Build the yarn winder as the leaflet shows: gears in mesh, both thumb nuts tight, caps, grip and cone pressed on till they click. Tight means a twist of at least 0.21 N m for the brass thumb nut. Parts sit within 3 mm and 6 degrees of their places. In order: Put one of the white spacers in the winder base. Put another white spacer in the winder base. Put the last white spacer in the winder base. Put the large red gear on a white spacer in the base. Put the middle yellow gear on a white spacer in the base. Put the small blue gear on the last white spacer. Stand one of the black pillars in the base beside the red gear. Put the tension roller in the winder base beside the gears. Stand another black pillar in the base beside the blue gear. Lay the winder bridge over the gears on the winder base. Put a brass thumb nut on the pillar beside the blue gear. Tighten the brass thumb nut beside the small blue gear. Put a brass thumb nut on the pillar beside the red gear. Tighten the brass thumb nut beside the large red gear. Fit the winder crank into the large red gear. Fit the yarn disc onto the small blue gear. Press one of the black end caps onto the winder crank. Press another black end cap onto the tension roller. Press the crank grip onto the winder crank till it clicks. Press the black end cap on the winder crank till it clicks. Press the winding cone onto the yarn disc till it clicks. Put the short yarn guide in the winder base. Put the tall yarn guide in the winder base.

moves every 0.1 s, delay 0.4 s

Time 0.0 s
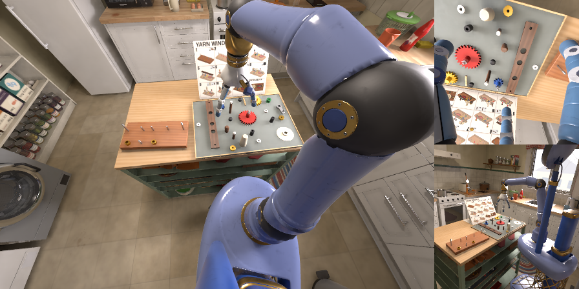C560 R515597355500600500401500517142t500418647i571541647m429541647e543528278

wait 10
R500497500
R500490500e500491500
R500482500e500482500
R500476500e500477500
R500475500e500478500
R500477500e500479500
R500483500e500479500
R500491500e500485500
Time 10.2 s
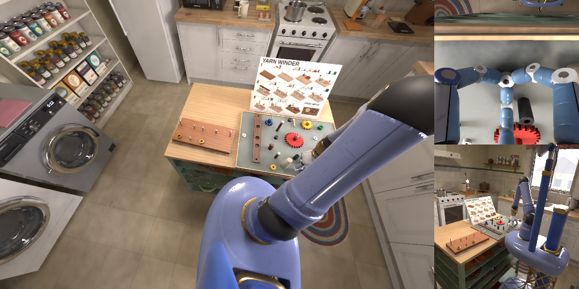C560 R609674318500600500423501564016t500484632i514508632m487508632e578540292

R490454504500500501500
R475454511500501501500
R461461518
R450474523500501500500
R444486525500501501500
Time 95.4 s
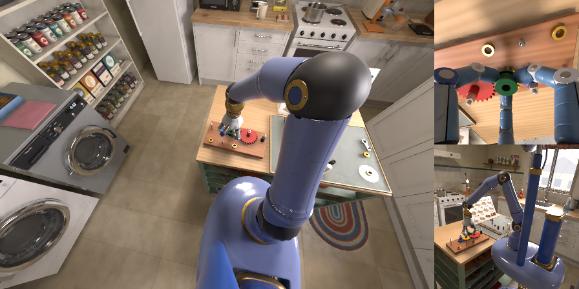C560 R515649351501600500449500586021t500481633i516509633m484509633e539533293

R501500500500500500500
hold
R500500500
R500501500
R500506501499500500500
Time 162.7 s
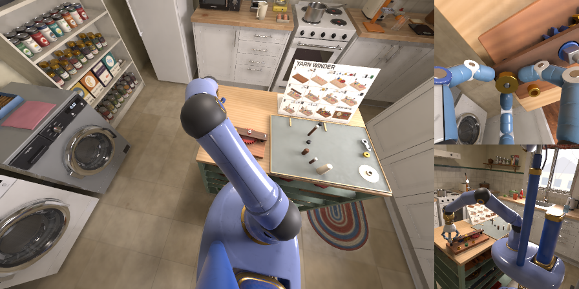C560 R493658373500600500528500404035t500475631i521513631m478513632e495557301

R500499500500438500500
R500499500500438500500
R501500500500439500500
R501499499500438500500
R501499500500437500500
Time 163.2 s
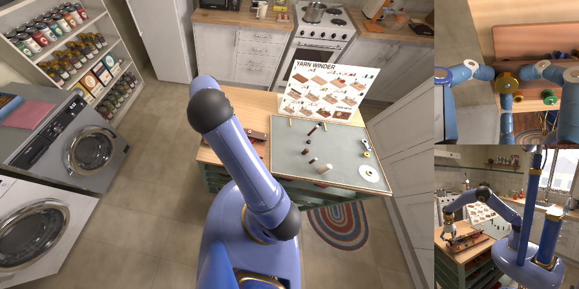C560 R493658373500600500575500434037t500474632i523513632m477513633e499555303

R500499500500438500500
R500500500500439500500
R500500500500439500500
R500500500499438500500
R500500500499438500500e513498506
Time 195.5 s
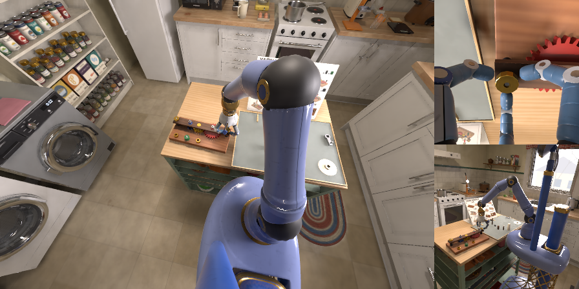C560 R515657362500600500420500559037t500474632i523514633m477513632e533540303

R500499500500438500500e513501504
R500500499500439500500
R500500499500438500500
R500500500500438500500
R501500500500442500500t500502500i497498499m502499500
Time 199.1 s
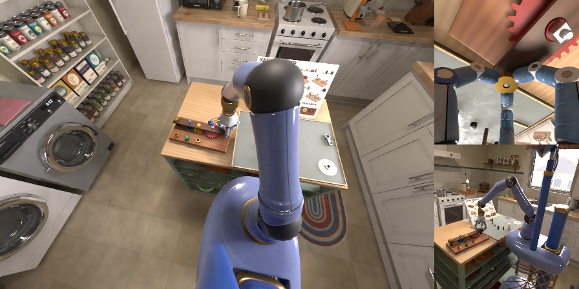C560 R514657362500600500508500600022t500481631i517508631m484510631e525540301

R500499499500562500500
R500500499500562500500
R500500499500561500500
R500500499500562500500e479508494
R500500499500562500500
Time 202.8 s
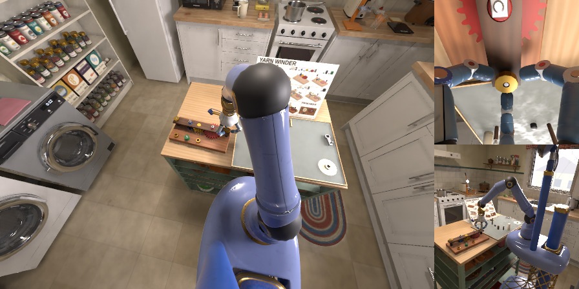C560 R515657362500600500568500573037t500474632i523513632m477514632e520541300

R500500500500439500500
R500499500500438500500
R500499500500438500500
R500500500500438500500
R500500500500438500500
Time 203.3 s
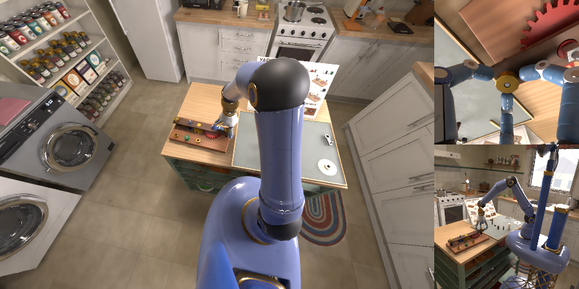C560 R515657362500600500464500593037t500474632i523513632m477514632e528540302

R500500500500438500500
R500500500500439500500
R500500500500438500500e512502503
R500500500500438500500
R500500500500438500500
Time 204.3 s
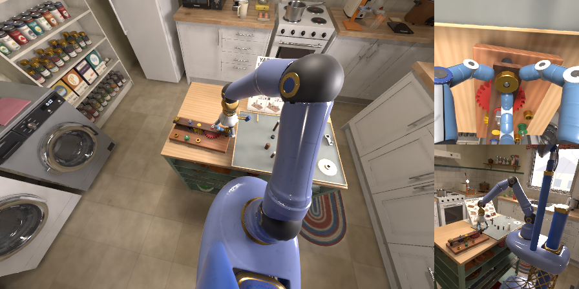C560 R514657362500600500450500413037t500474632i523513632m477514632e543541307

Rt500503500i496498500m504498500
Rt500503500i496498500m504498500
Rt500498500i496498500m504498500
Rt500501499i496498498m504498498
Rt500508495i488493491m513493491
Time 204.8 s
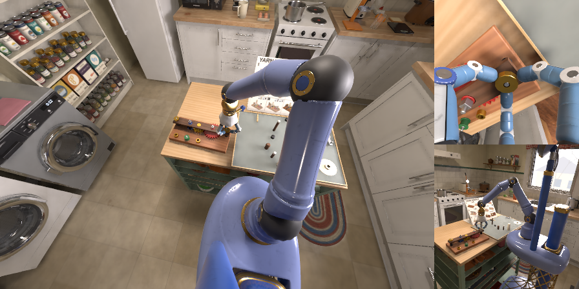C560 R514657362500600500515500401029t500478632i520512632m481511632e549543309

Rt500516490i480488483m520488483
Rt500516490i478487482m522487481
R500499500500504500500i479489483
R500499500500525500500i479489484
R500499500500548500500i479490484
R500499500500560500500
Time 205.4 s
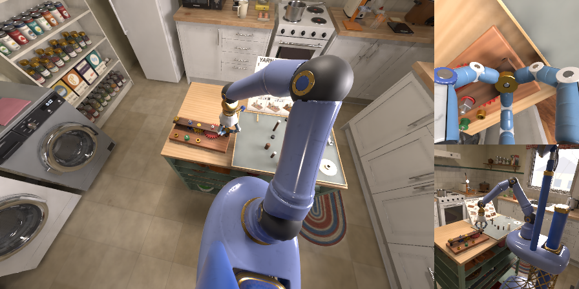C560 R514657362500600500514500401022t500481631i517509631m484509631e549543309

R500499500500562500500
R500499500500562500500
R500499500500562500500
R500499500500562500500
R500499500500562500500
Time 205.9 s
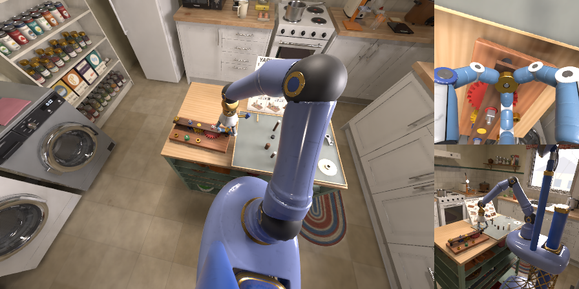C560 R514657362500600500449500414022t500481631i517509631m484510631e545542307

R500499500500562500500e482498495
R500499500500562500500
R500499500500562500500i479491484
R501499500500561501500
R501499500500562501500
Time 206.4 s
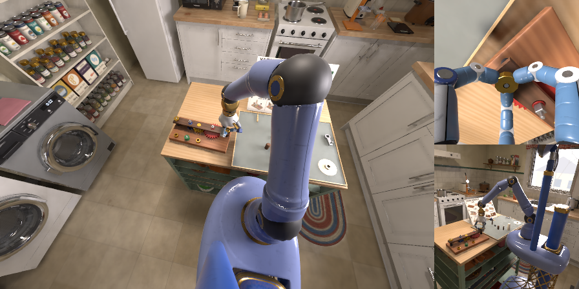C560 R514657362500600500400500509022t500481631i517509631m484510631e537540305

R500499500500562500500
R501499500499562500500
R501499500500562500500
R501499500500562500500i478492484
R501499500500562500500e482502495
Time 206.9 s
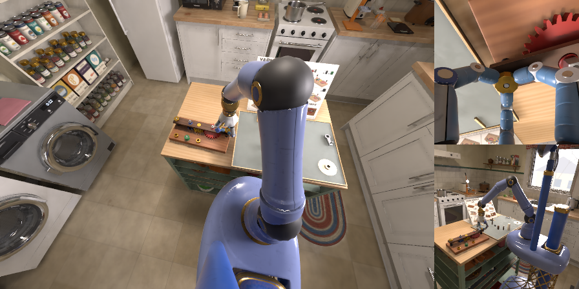C560 R514657362500600500465500594022t500481631i517509631m484510631e529540303

R501499500500561500500
R501499500500562500500
R501499499501562500500
R501499499501562500500
R500499499500562500500
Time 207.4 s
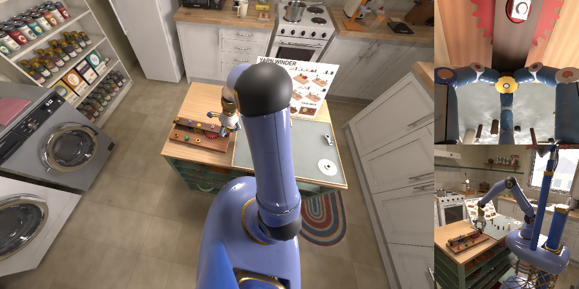C560 R515658362500600499569500572022t500481631i516509631m484509631e521541301

R500500499500561500500
R500500499500562500500
R500499499500562500500e478509495
R500500499500562500500
R500500499500558500500
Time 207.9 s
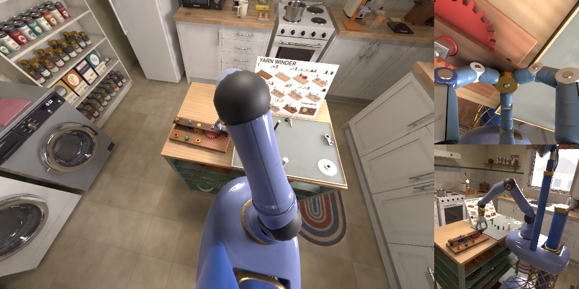C560 R515658362500600500595500469022t500481631i516509631m483509631e512543299

R500499500500536500500
R500499500500514500500
Rt500513491i480493487m520489484
Rt500509494i485496491m516492489
Rt500507496i488496494m513493492
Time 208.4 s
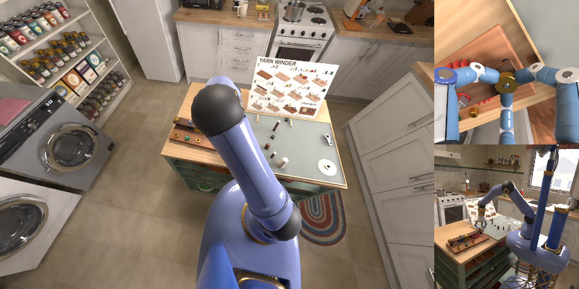C560 R515658362500600500519500402022t500481631i516510631m483509631e502548297

Rt500502499i495498498m505497498
Rt500499500i500499500m500499500
Ri500500499m500500499
Rt500499499i501501499m499500499
Rt500498499i501501499m499501499
Rt500495500i503502500m496502500
Rt500495501i504502501m495503501
Ri504502501m497502501
Rt500499501
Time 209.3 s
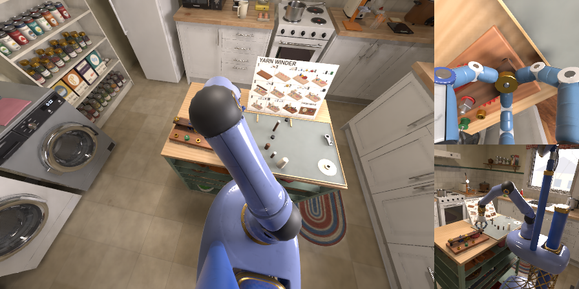C560 R515658362500600500514500401026t500479631i518511632m481510632e501548296

R500500500500496500500
R500500500500475500500
R500500500500453500500
R501499500500441500500
R500499500500438500500
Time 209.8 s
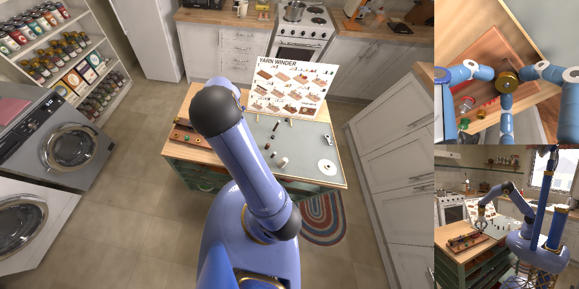C560 R515658362500600500514500401037t500473632i523513632m477513632e501548296

R500500500500437500500
R500500500501438500500
R500499500501438500500
R500499500500439500500
R501499500500439500500
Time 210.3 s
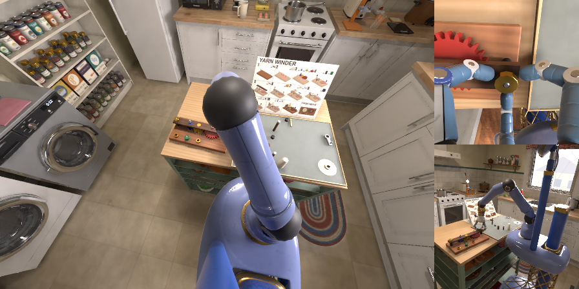C560 R515658362500600500580500440037t500474632i523513632m477513633e509545298

R501500500500438500500
R500500499500438500500
R500499500500438500500e513498503
R500499500500438500500
R500500500500438500500
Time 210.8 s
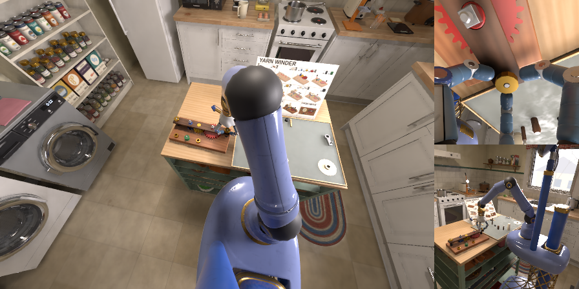C560 R515658362500600500589500547037t500474632i523513632m477513633e518542300

R500500500500438500500
R500500500500439500500
R500499500500438500500
R500499500500439500500
R501500500500438499500
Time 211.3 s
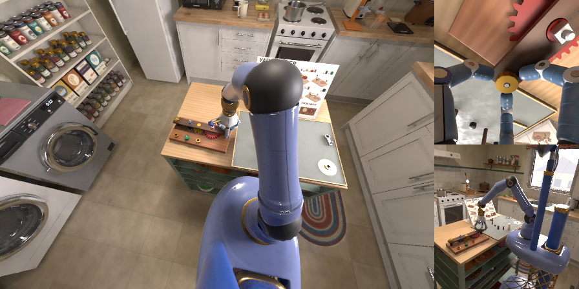C560 R514657362500600500496500600037t500474632i523513632m477513633e526540302

R500500500500438499500
R500500499500438500500
R500500500500438500500
R500500500500438500500
R500500500500438500500
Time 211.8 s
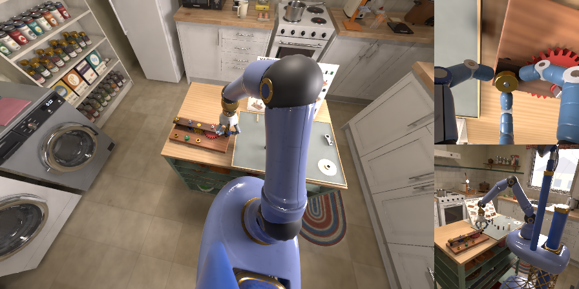C560 R514657362500600500409500541037t500474632i523513632m477513633e534540304

R500500500500439500500e513503504
R501500500500438499500
R500499499500438499500
R500499500500442500500t500503500i498499500m502499500
R500500500500463500500t500506500i496498500m504498500
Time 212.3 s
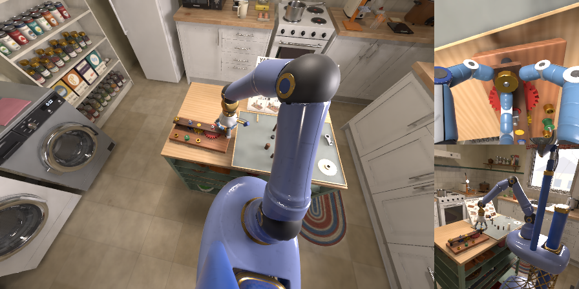C560 R514657362500600500424500435037t500474632i523513632m477513633e542541307

R500500500500486500500
Ri496498500m504497500
Rt500498500i496498500m504497500
Ri496498500m504497500
Rt500502498i497498498m504498497
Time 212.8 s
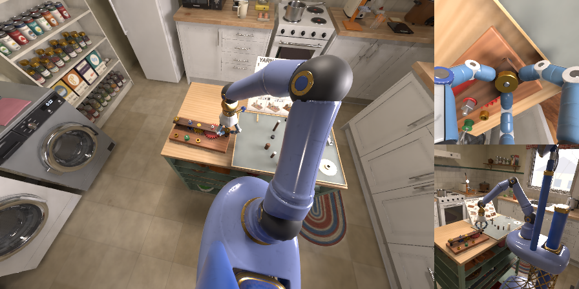C560 R514657362500600500509500400035t500475632i522513632m478513633e549543309

Rt500510494i488493491m513493490
Rt500516491i480489484m520489483
Rt500516490i478488482m522488481
R500499500500504500500
R500499500500525500500i479489484
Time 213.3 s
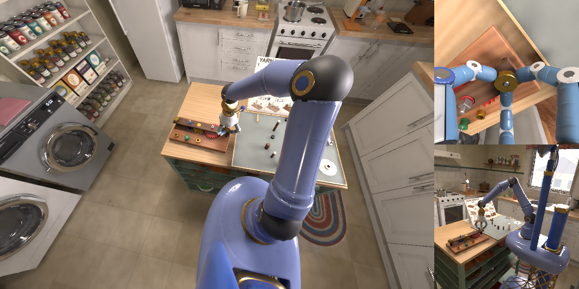C560 R514657362500600500514500401026t500477632i518510633m483509633e549543309

R500499500500548500500
R500499500500560500500i479490484m521487483
R500499500500562500500
R500499500500561500500
R500499500500562500500
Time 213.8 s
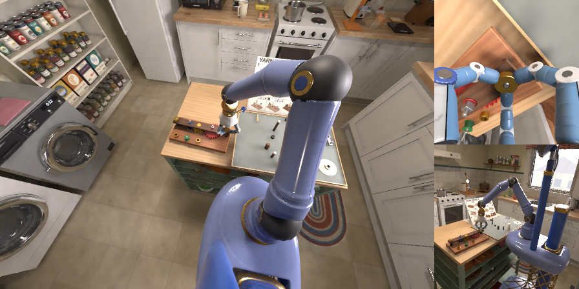C560 R514657362500600500500500400022t500481630i517508631m484510631e548543309

R500499500500562500500
R500499500500562500500
R500499500500562500500e482498494
R500499500500562500500
R500499500500562500500i478491484
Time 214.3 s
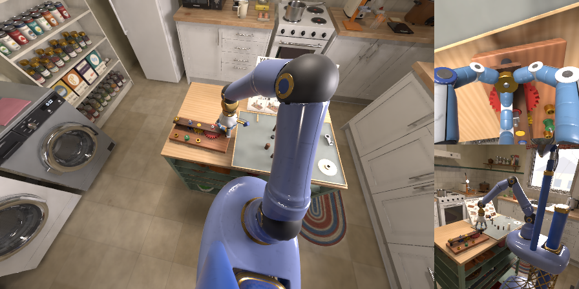C560 R514658362500600500411500455022t500481630i517509631m484509631e540541306

R500499500500562500500
R501499500500563500500
R501499500500562500500
R501499500500562500500
R500499500500562500500
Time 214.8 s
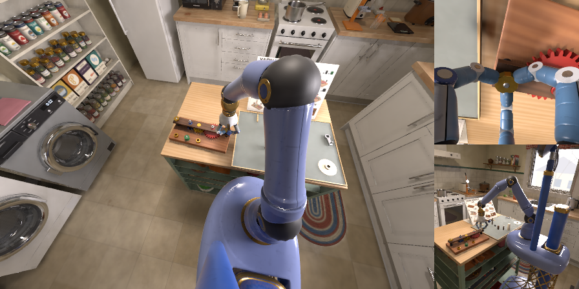C560 R514658362500600500420500560022t500481630i517509631m484509631e532540304

R500499500500563500500
R501499499500562500500
R501499499501561500500e482502494
R501499499500562500500
R500499499500562500500
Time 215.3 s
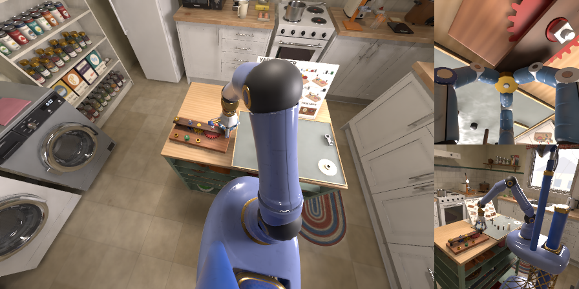C560 R514658362500600499520501598022t500481630i516509631m484509631e525541302

R500499499500562500500
R500499499500561500500
R500499499500561500500
R500499499500561500500
R500499499500562500500
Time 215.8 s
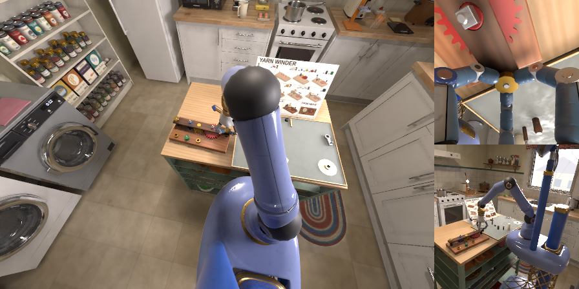C560 R515658362500600499597500524022t500481631i516509631m484509631e516542300

R500499499500562500500i478492484m522488482e477510494
R500499499500558500500
R500499499500537500500
hold
hold
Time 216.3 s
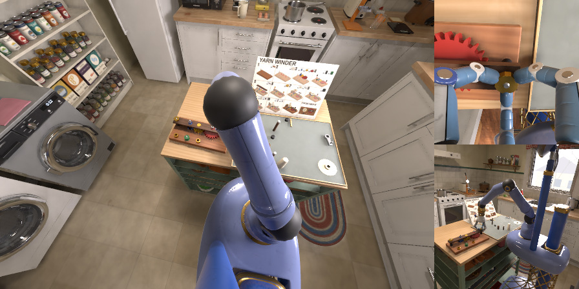C560 R515658362499600500573500432022t500481631i516509631m484509631e507546298

hold
Rt500508496i488495493m512493492
Rt500501500i499500500m501500500
Rt500499500i501500500m500501500
Rt500499500i501500500m500501500
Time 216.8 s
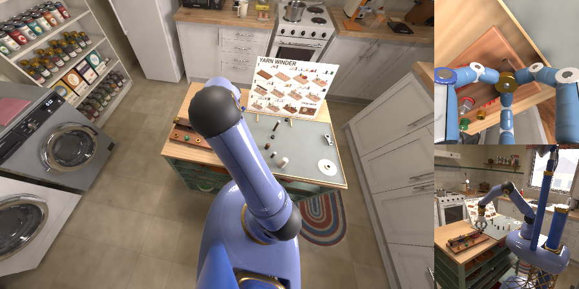C560 R515658362500600500514501401022t500481631i516510631m484509631e501549296

Rt500498499i501501499m499501499
Rt500498499i501501499m498501499
Rt500495500i504503500m495503500
Rt500495501i504503501
Rt500497501i503502501m497502501
hold
R500499500500488500500
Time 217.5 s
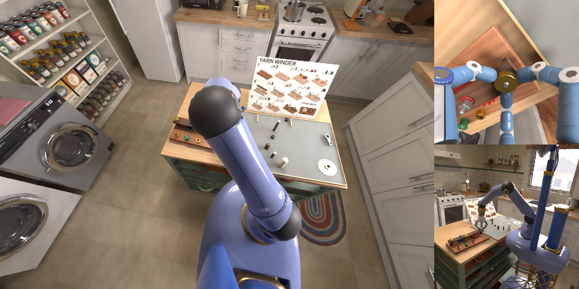C560 R515658362500600500515500401029t500477631i519511631m481511632e501548296

R500499500500466499500
R501500501500449499500
R501500501500443500500
R500499500500442500500t500500501
R500499500500442500500
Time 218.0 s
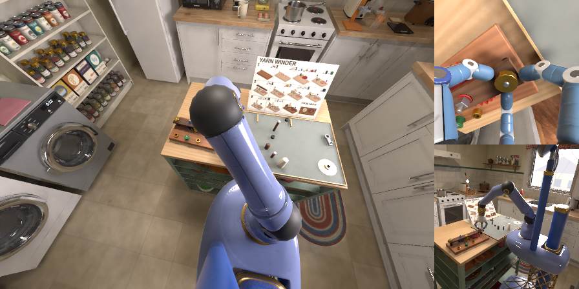C560 R515658362500600500527500404037t500473632i522513632m477513632e502548296

R500499500500442500500
R500499500500442500500
R500500500500442500500
R500500500500443500500
R500499501500455500500t500505500i496498501m504497500
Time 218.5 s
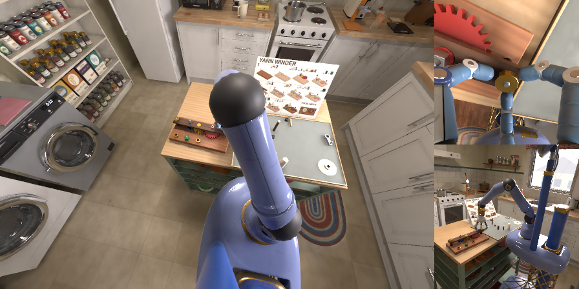C560 R515658362500600500596500473037t500473633i522513632m477513632e511544298

R501499500500477500500
Rt500505500i496497500m504498500
Rt500504500i496497500m504498500
Ri496497500m504498500
R500500500t500498500i500500499m502499500
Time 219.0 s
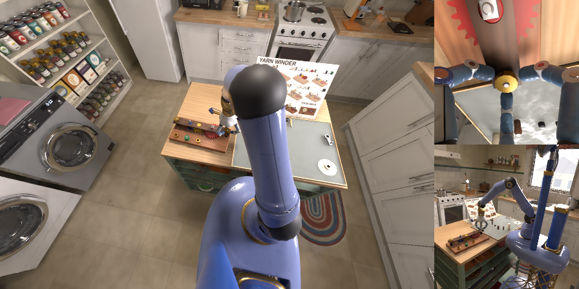C560 R514657362500600500579500561033t500476633i521513633m479512633e519541300

Rt500505496i491495494m509495495
Rt500512491i482490486m517490487
Rt500514491i481489486m518490486
Rt500511493i485490488m515491488
R500499499500510501500i485490489
R500499499500527501500m514491489
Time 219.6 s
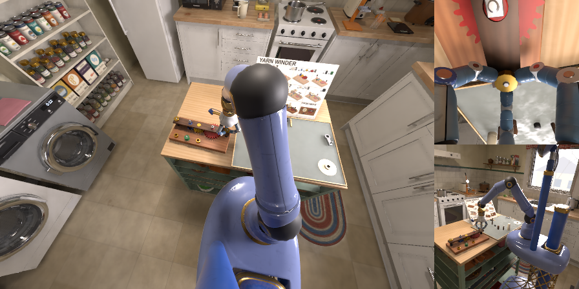C560 R515657362500600500579500562024t500479632i517510632m483510632e519541300

R499499500500539500500i485491489
R499499500500543500500t500512493i484490488m515490488
R499499500500545500500t500513492i482489486m517488486e484505496
R499499500500545500500t500515491i480488484m519487484
R499499500500535500500t500516490i479488483m520486483
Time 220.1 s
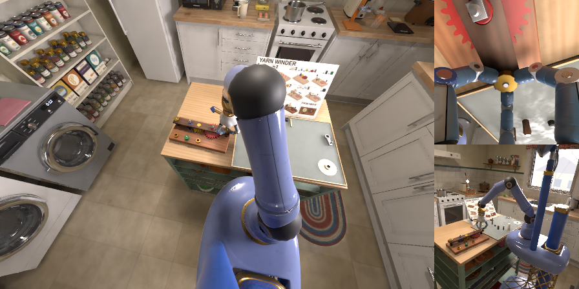C560 R515658362500600500591501541022t500480631i516509632m484510631e518542300

R500499501500517500500m519486483
R500499501500505499500i478488482
hold
hold
hold
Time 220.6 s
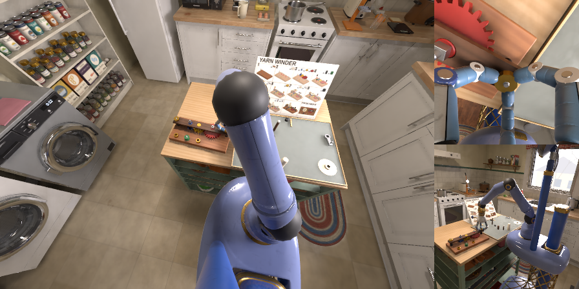C560 R515658362499600500597501475022t500481631i517509631m485511631e512543299

R500499501500512500500m518484483
R500499501500525500500
R499499501500532500500
R500499501500530500500
R500499501500519500500
R500499501500508500500i477490482m516483483
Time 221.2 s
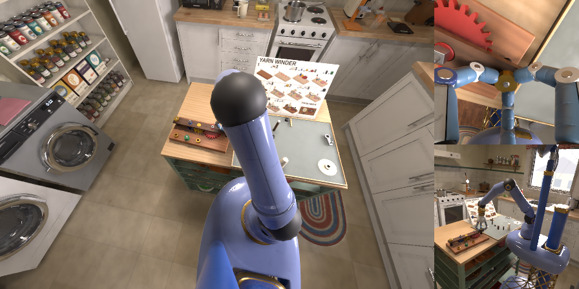C560 R515658362500600500595500469022t500480631i517509631m486511631e511544298

hold
hold
Rt500512492i482492487m514488488
Rt500504498i493497497m505494497
Rt500499500i499500500m500499500
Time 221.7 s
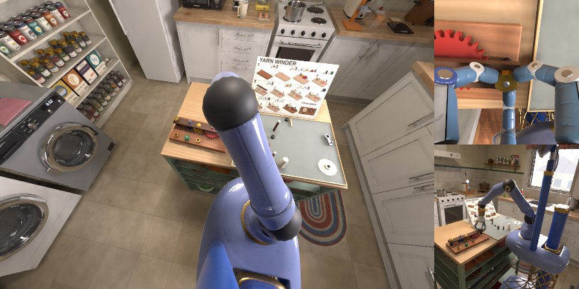C560 R515658362500600500573500432022t500480632i518507631m487512631e508545298

Rt500499500i500501500m499500500
Rt500498499i500501499m499500499
Rt500498499i501501499m499500499
Rt500495500i504503499m495501499
Ri505504500m493500500
Ri503504501m492500501
Rt500499501m496499501
